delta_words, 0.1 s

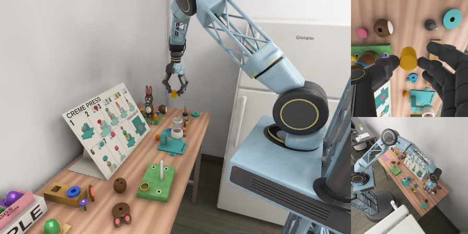R 8 416 1201, -1 100 1, 97 1 -25, 31, tips 0 -31 175, 30 38 178, 0 24 177, -30 38 178. Base. Camera 603, 1 45 89, 100 -3 0

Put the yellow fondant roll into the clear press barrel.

R right 2 up 15 near 56 ccw 8 close 15t500502499i500500500m500497499r500500500 B500500500
